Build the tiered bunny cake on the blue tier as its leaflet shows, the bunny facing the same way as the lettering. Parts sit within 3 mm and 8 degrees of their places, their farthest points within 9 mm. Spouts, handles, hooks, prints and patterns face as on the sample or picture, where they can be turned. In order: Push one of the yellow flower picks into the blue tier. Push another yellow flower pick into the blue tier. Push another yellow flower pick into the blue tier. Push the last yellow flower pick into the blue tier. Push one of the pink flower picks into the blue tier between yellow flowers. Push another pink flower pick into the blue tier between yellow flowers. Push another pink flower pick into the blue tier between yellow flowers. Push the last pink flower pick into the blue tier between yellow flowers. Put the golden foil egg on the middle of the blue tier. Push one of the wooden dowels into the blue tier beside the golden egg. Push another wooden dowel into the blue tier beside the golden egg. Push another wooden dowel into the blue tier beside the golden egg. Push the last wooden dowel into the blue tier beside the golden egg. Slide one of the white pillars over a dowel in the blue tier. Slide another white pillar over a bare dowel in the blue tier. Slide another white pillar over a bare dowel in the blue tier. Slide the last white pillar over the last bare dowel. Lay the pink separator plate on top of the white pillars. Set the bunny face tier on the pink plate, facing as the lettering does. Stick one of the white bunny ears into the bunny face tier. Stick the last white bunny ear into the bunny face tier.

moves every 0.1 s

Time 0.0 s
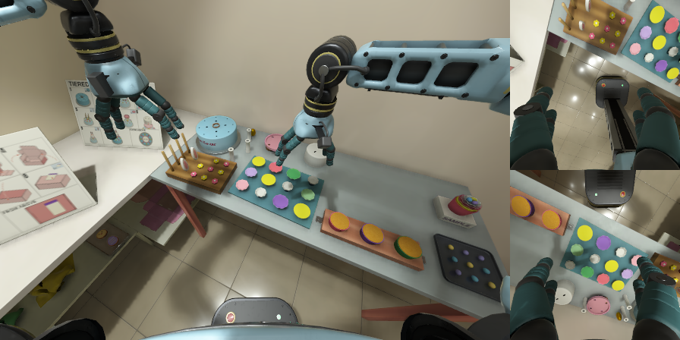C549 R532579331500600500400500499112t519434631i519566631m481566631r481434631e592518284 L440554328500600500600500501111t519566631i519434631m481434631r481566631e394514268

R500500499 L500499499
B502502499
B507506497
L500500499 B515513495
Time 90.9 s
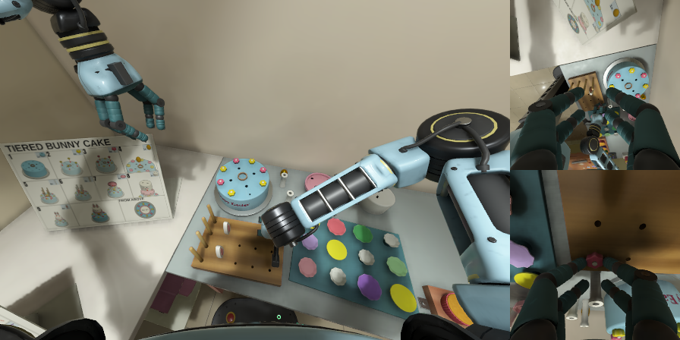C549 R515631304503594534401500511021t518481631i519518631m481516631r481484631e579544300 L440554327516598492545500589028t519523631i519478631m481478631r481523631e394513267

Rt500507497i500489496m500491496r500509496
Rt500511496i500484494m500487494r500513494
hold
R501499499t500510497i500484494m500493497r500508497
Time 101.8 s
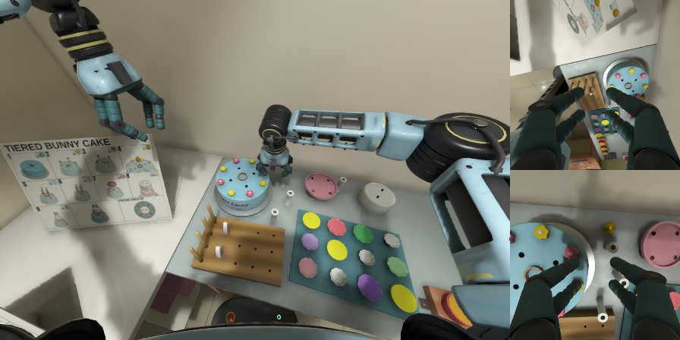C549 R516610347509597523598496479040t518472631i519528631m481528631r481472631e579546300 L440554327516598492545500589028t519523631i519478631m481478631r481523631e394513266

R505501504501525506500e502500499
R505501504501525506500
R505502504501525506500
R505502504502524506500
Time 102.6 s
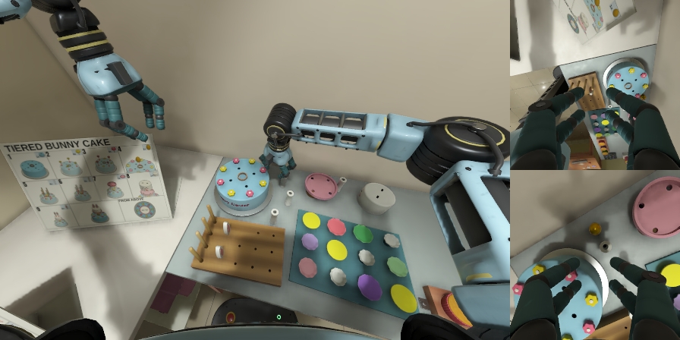C549 R519611350508597521572509432040t518472631i519528631m481528631r481472631e580547300 L440554327516598492545500589028t519523631i519478631m481478631r481523631e394513266

R505502504501524506500
R505502504501525506500
R505502504501525505500
R505502504501525505500
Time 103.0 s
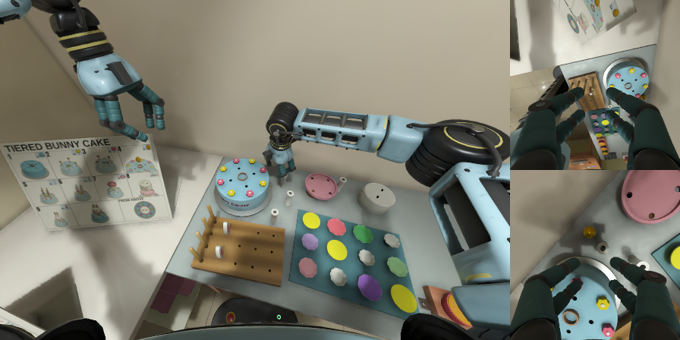C549 R520612352507598520550514415040t518472631i519528631m481528631r481472631e581549300 L440554327516598492545500589028t519523631i519478631m481478631r481523631e394513266

R505502503501524505500
R505502504501524505500
R505502504501524506500
R505502504501524506500
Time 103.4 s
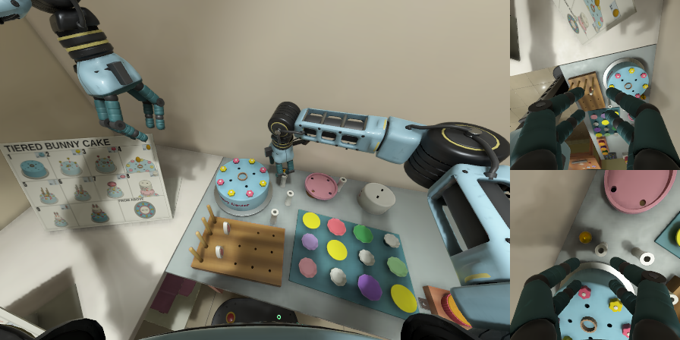C549 R522613353507598519525517405040t518472631i519528631m481528631r481472631e581550300 L440554327516598492545500589028t519523631i519478631m481478631r481523631e394513266

R505502504501525505500
R505502504501525505500
R505503504501525505500
R505503504501524505500
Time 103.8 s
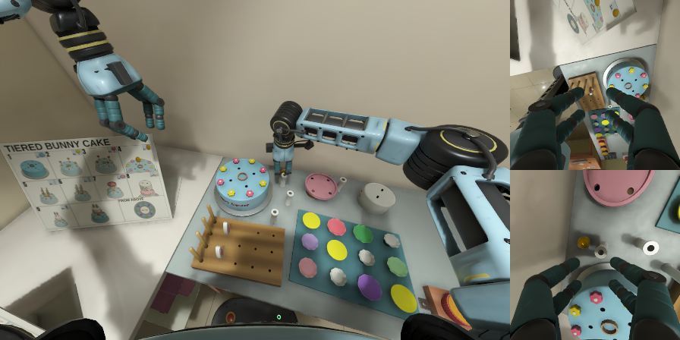C549 R523614355506598518497518402040t518472631i519528631m481528631r481472631e581551300 L440554327516598492545500589028t519523631i519478631m481478631r481523631e394513266

R505503504501524505500
R505502504501524505500
R505502504501525505500
R505502504500525505500
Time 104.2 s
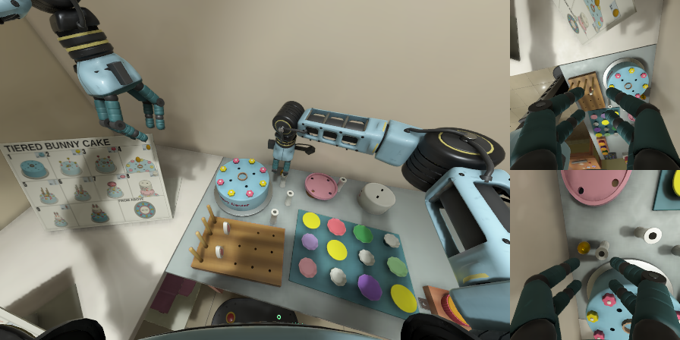C549 R524615356506598518473518405040t518472631i519528631m481528631r481472631e581552299 L440554327516598492545500589028t519523631i519478631m481478631r481523631e394513266

R505503504500525505500e498500501
R505503504500524505500
R505503504501524504500
R505503504501524504500
